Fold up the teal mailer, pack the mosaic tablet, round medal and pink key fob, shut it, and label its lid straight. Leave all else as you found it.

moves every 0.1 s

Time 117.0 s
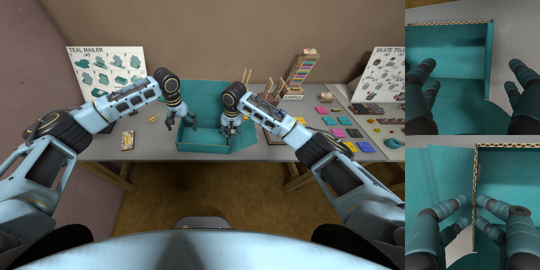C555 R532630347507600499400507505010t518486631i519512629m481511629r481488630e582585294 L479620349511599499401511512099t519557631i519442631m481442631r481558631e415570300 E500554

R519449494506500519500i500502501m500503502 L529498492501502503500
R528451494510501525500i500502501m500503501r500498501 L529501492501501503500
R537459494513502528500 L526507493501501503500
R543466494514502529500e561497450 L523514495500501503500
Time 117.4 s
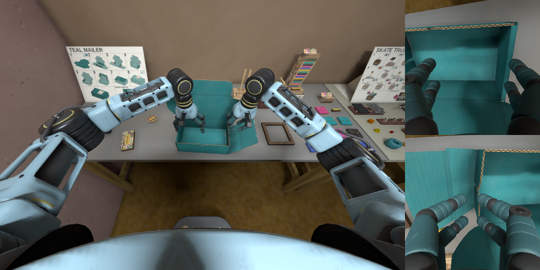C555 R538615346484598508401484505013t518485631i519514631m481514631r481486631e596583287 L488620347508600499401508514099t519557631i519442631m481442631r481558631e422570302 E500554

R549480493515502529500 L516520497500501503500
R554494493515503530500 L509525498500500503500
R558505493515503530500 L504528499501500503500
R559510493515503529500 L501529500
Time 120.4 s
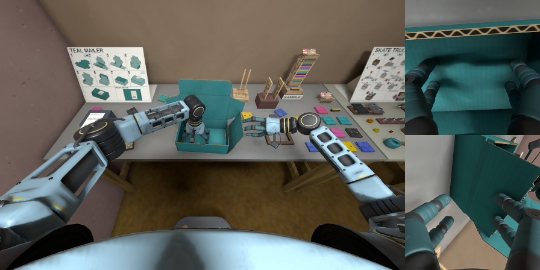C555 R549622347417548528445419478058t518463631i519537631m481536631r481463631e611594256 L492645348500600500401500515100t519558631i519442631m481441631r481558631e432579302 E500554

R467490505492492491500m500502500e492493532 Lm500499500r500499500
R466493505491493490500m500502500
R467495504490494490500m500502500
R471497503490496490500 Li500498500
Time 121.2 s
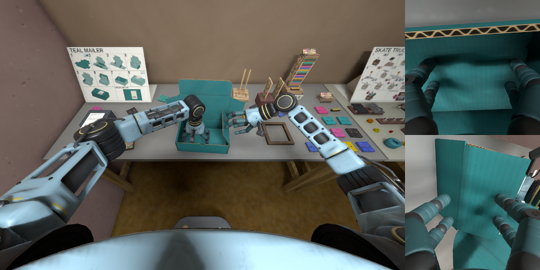C555 R533621349428569508431429490059t518462631i519538631m481539631r481462631e604591274 L492645348500600500401500515100t519558631i519442631m481441631r481558631e432579302 E500554

R486508500490504486500
R487509499491506485500
R487509499492506484500 Li500497499
R487510499494505483500m500498500 Lm500501500
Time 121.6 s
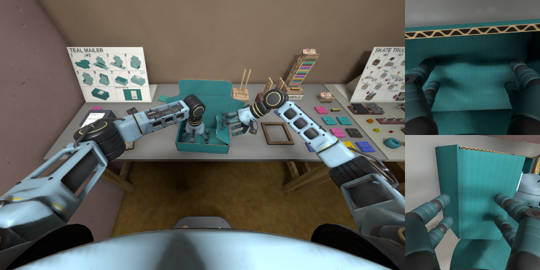C555 R530623348440580505420440500059t518462631i519538631m481541632r481462631e600589279 L492645348500600500401500515100t519558631i519442631m481441631r481558631e432579302 E500554

R488512500496503482500
R489513501498501482500m500497500 Lt499500500
R490515501498500482500m500497500
R493522501499500480500m500497500
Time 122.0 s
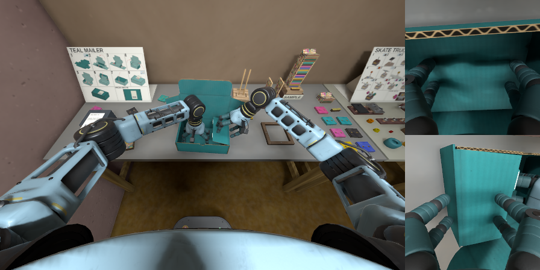C555 R527628348456590503410456503059t518462631i519538631m481539631r481462631e596588284 L492645348500600500401500515100t518558631i519442631m481441631r481558631e432579302 E500554

R496528500499500478500 Lm500502501
R498525500499500482500
Rm500497499 Li500498500
hold
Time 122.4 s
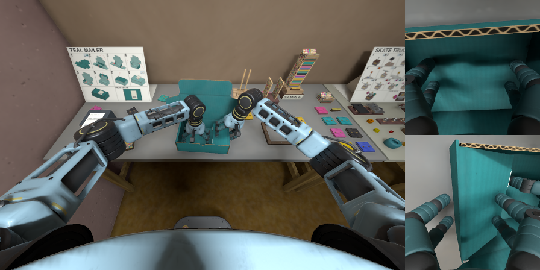C555 R527635348472596502404472504059t518462631i519538631m481537631r481462631e591588288 L492645348500600500401500515101t518558631i519441631m481441631r481558631e432579302 E500554

R500502500 Lt500499500
Ri500500501m500499500 Li500499500
hold
Rt500505500r500505500 Lm500503501
R499505500499501495500m500499500
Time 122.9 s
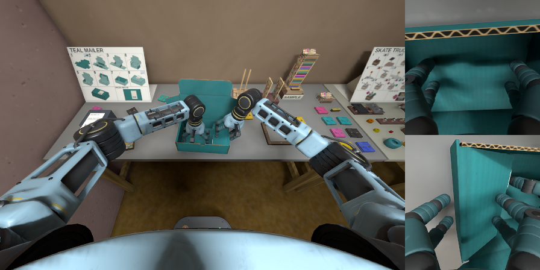C555 R527635348473596502404473504059t518463631i519539631m481537631r481463631e590588289 L492646348500600500401500515101t518558631i519441631m481441631r481558631e432579302 E500554

R498509499499502490500t500505500i500500499r500505500 Lt500499501i500500499
R497513499498503486500t500505500r500505500 Li500501500
R498514499499503485500t500505500r500505500
R499512499499502487500t500505500r500505500
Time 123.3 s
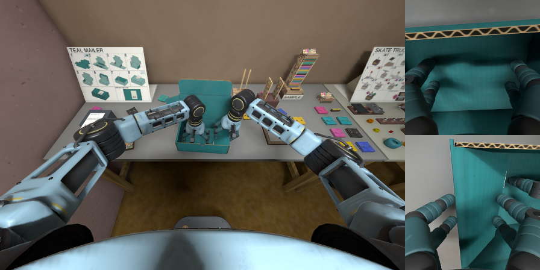C555 R527638348484599501402484506053t518470631i519539631m481537631r481469631e586587291 L492645348500600500401500515101t518559631i519441631m481442631r481558631e432579302 E500554

R500510500499501489500t500501500r500505500
R501509500499501492500t500499500m500500501r500505500
R502509500499500493500t500505499i500491500m500492500r500507499
R502508500500500493500t500506499i500490500m500490500r500508498 Lm500503501r500498501
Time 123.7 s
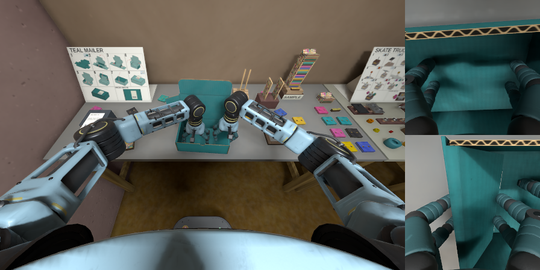C555 R527641348494600500400494508050t518472631i519538631m481537631r481473631e583587293 L492645348500600500401500515101t518559631i519442631m481442631r481558631e432579302 E500554

R503507500500500494500t500506499i500490500m500490499
R503506500t500506499i500491499m500490499r500509498
R503504499500500500500t500507499i500491499m500490499r500510498
R504502499500500503500t500508498i500490498m500489498r500511497 Li500501501
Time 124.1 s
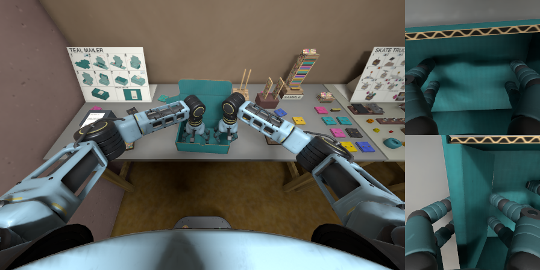C555 R529643348499600500400499508033t518479630i519529630m481528631r481479630e582587293 L492645348500600500401500515101t518559631i519441631m481442631r481558631e432579302 E500554

R504501500500500505500t500508498i500490498m500489498r500512497 Lt500498500r500498500
R504500500500500508500t500508499i500490498m500489498r500513497
R504500500501500511500t500508499i500490498m500489498r500513497 Lm500504501
R505499499501500514500t500508498i500489497m500487496r500513496
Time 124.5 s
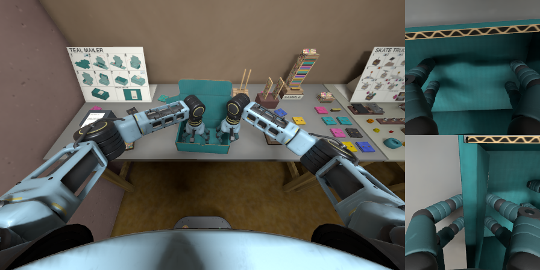C555 R530643348491600500401491508023t518484630i519524630m481524630r481484629e586588291 L492645348500600500401500515101t518558631i519441631m481441631r481558631e432579302 E500554

R507500499501500515500t500508497i500487496m500486495r500513495
R507500499501500515500i500486496m500485495r500513495 Lt500498501
R507500499501500515500t500507497i500484495m500483494r500514494 Lr500498501
R508500499501500515500t500507497i500482494m500481493
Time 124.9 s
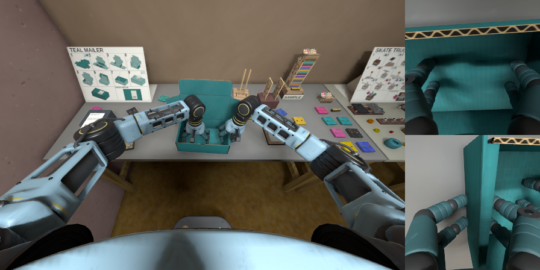C555 R531643347476597502403476507020t518487628i519524630m481524630r481488628e591590286 L493645348500600500401500515101t518558631i519441631m481441631r481558631e432579302 E500554

R508500499501500514500i500480493m500479492r500514494
R506500499500500504500t500507497i500479492m500478491 Lt501498501i500502501
R503500500499500493500i500478492m500477491r500513495 Li500503501
R501500500499500483500t500506498i500478491m500477490r500513494
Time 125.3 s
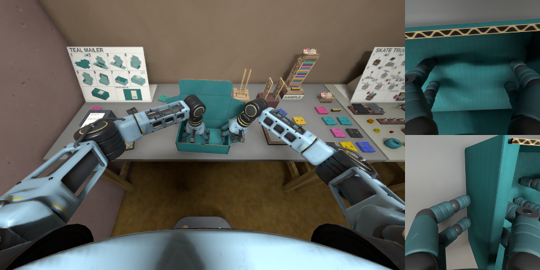C555 R532643347468595502405468507014t518491627i519521630m481521630r481491628e594590284 L493645348500600500401500515101t519558631i519441631m481441631r481558631e432579302 E500554

R500501500499500478500m500477490r500514493
R500502500498500476500t500507497i500478490m500477490r500516492 Lm500505501
R501503500498500477500t500508496i500478490r500517491
R502503500499500482500t500509496i500478490m500477490r500519490 Li500504501
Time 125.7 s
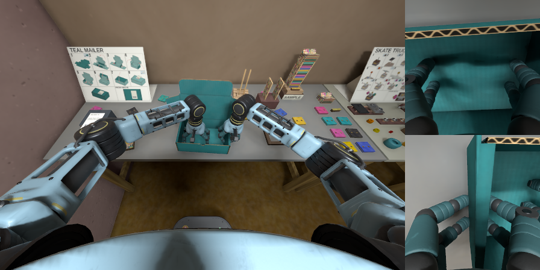C555 R532643348490599500401490507013t518490628i519519628m481519629r481490628e587588290 L493645348500600500401500515101t519558631i519441631m481442631r481558631e433579302 E500554

Rt500510495i500478490m500477490r500520489
Rt500511494i500478490m500477489r500522487
Rt500512494i500478490m500477489r500523486
Rt500513494r500524486 Lt500499501
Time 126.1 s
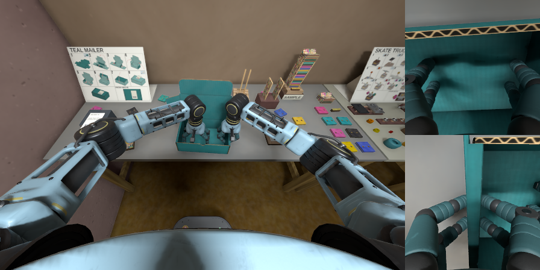C555 R532643348498600500400498507010t518490627i519516627m481516627r481490628e585588292 L493645348500600500401500515101t519558631i519441631m481442631r481558631e433579302 E500554

Rt500511495m500479491 Li500505501
Rt500511496i500482493m500481492r500521489 Li500505500
R501501500t500505498i500492497m500492497r500509496 Lt500498500
Rt500499500i500501500m500501500r500499500
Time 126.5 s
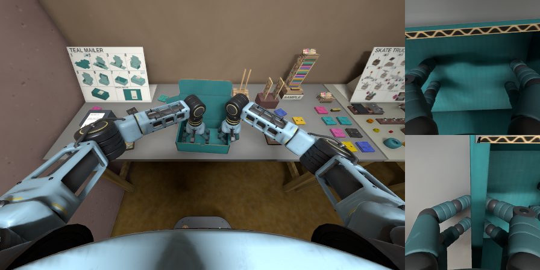C555 R532643348499600500400499508004t518493627i519513627m481513627r481493628e584588292 L493645348500600500401500515100t519559631i519443631m481443631r481558631e433579302 E500554

Rt500497500i500502500m500502500r500497500
Rt500495500i500504500m500504500r500495500
Rt500482502i500514502m500514502r500481502 Li500502501
Rt500482503i500519503m500519503r500481502
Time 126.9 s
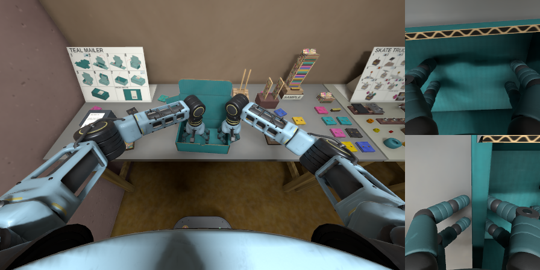C555 R532644348499600500400499508017t518486628i519519627m481519628r481486628e584588292 L492645348500600501401500515099t519559631i519443631m481443631r481558631e432579302 E500554

Rt500485503i500515503m500515503r500484502 Lt500497501
Ri500505502m500505502 Li500501501m500503501
Rt500496501r500496501
Ri500498501r500498501
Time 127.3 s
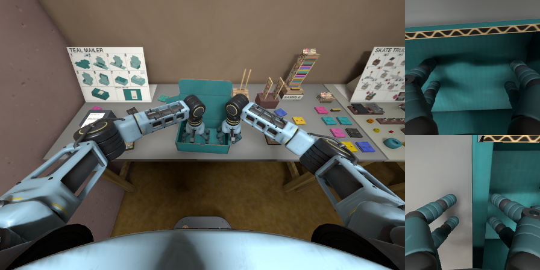C555 R532644347500600500400500508045t518470631i519531631m481531631r481470631e584588292 L492645348500600500401500515099t519558631i519443631m481442631r481558631e432579302 E500554

Li500501501
R499499500
R499490500500500501500r500499500
R498479500500500504500e507491502
R497468500500500505500 Li500500501r500499501
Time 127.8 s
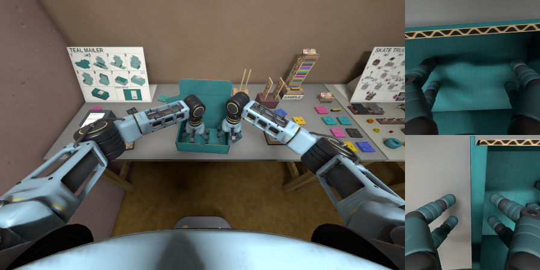C555 R532640347498600500400498508044t518470631i519531631m481531631r481469631e585587292 L492645348500600500401500515099t519558631i519443631m481443631r481558631e432579302 E500554

R498463500500500506500
R499461500500500505500
R503461500500500505500 Lm500502500
R512468500 Lm500501500
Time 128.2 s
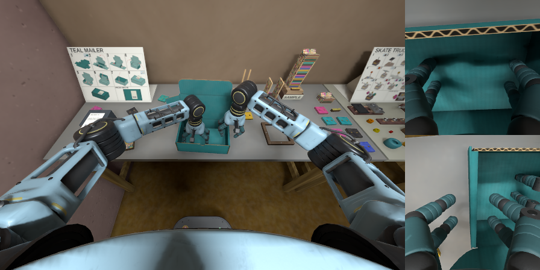C555 R532628347492600501401492507044t518470631i519531631m481531631r481469631e588583293 L492645348500600500401500515099t519558631i519443632m481444631r481557632e432579302 E500554

R521478499500500503500
R521489499500500502500 Li500500499r500501500
R514495499
Lm500499500
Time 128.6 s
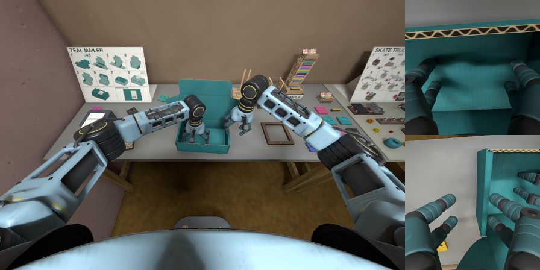C555 R537624347490599501401490507044t518470631i519531631m481531631r481469631e593581291 L492645348500600500401500515099t519558631i519443631m481444631r481558631e432579302 E500554

Lt500498500i500499500
R500500500
hold
Lm500498500
Lr500500499
R500502500
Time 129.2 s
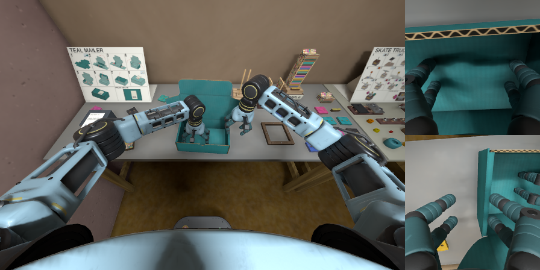C555 R538624347490599501401490507044t518470631i519531631m481531631r481469631e593581290 L492645348500600501401500515099t519557631i519442631m481443631r481558631e432579302 E500554

R501507499 Lt500499500m500498500
R503512499 Lt500499501m500498500r500501500
R503516499 Lt500500501
R502518500 Lm500497500
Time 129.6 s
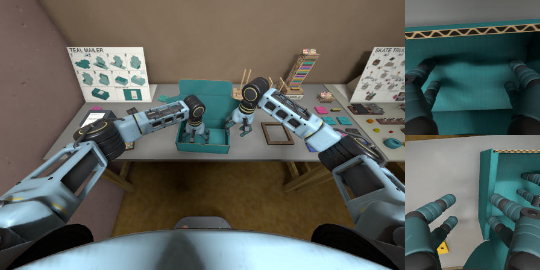C555 R538627347490599501401490507044t518470631i519531631m481531631r481469631e594582290 L492645348500600500401500515099t519557631i519442631m481443631r481558631e432579302 E500554

R501518500
R501520500
R501519500m500500501
R500509500499500499500
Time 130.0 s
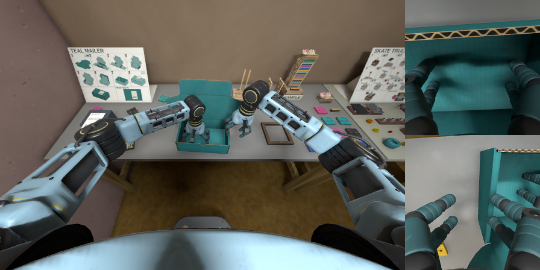C555 R538629348487599502401487507045t518470631i519531630m481531630r481469631e594583290 L492646349500600500401500515100t518558631i519442631m481441631r481558631e433580303 E500554

R498489501499498501500i500500502 Lt501500500
R500472501502493503500
R507464500510484505500m500500502
R516464498518475506500 Lm500500499r500499501
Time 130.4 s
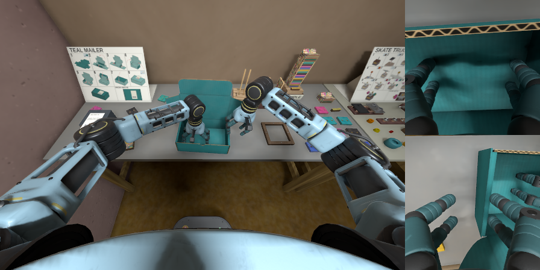C555 R538623347484599503401484501045t518470631i519531632m481531631r481469631e596582288 L492645348500600500401500515100t519558631i519442631m481441631r481559631e432579302 E500554

R524471497523469507500m500499500
R528476499525466507500i500500499m500500499 Lm500501500
R529479501526465507500
R528481504526465507500
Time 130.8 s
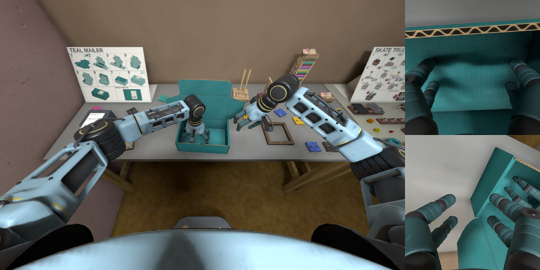C555 R546614347472594520409481463045t518470631i519531631m481531631r481469631e608578278 L492646348500600500401500515100t519558631i519442631m481441631r481559631e432579302 E500554

R526485509526466507500 Li500500501
R523490515526466507500 Lt499499501
R520495522527466508500 Lm500501501r500498501
R517499528527466508500
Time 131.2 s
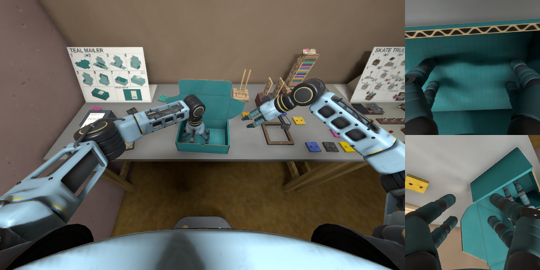C555 R553610351455584532431489429045t518470631i519531631m481531631r481469631e615576269 L492645348500600500401500515100t519558631i519442631m481441631r481559631e432579302 E500554

R516501533527466508500 Lm500502500r500498500
R508502532524470506500 Li500502501m500504501r500497501
R491502523517479504500 Lt500495501i500508502m500509502r500491502
R474501513 Lt500493501i500511502m500512502r500489502
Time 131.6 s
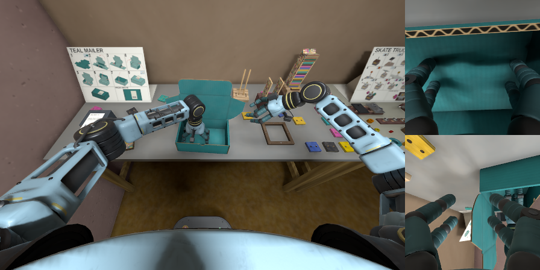C555 R556611361438571534458506409045t518470631i519531631m481531631r481469631e613580270 L492645348500600500401500514100t519558631i519442632m481443631r481559631e432579302 E500554

R462500505 Lm500511502
R462500497502498500500e492504509 Li500510502m500509502r500490502
R472501485501497500500e501500498 Lt500496501i500507501m500506501r500493501
R483503472501496500500 Lt500498501i500505501m500503501r500495501
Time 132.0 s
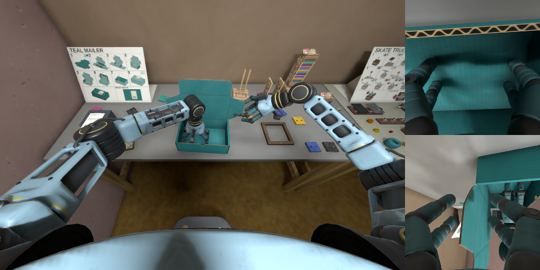C555 R547611361436569533462509408045t518470631i519531631m481531631r481469631e610581273 L492645348500600500401500515096t519556631i519444632m481445632r481556632e432579302 E500554

R491503464500495500500 Lt500499500i500503500m500502500r500497500
R491504461500493500500 Li500502500m500501500r500498500
R485503465499492500500 Lt500499500i500501500m500499500r500499500
R477503470499491500500r500503500 Lt500500501
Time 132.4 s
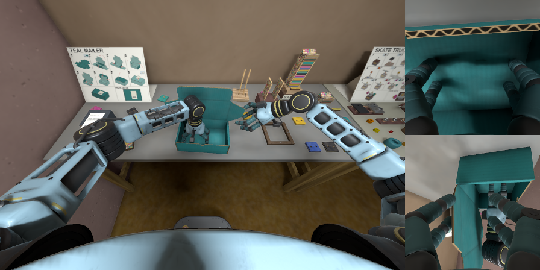C555 R543612350434569530468510406045t518470631i519531631m481531631r481465631e615580266 L492646348500600500401500515096t519556631i519444631m481445631r481556631e432579302 E500554

R469502478499491500500r500506499 Li500500501r500500501
R464502486500490500500t500502500i500497500m500497500r500505500 Lm500498500
R461501496500490500500t500505499i500492499m500492499r500509499 Lt500500499i500499500
R469500500498491499500t500499500i500500501m500500501r500505500
